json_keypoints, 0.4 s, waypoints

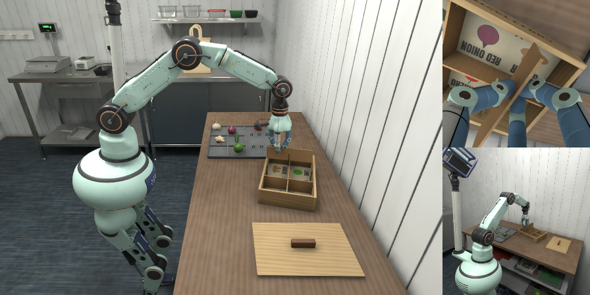R 618 -33 120, 5 -4 -100, 31 95 -3, 0, tips 0 -9 146, 6 5 146, -5 5 146. Base. Camera 405 -1005 673, -1 87 -49, 100 1 -1
{"arm": {"points": [612.3, -27.9, 240.2, 615.0, -42.5, 120.7, 621.2, -23.4, 120.2], "thumb": [0.0, -9.1, 146.4], "index": [6.1, 4.6, 145.8], "middle": [-5.1, 4.6, 146.1]}, "base": [0.0, 0.0, 0.000]}

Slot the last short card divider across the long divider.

{"arm": {"points": [615.3, -41.8, 239.2, 618.2, -60.1, 119.9, 624.9, -35.9, 119.0], "thumb": [0.0, 6.1, 137.9], "index": [-11.3, -6.1, 133.7], "middle": [10.9, -5.6, 134.1]}}
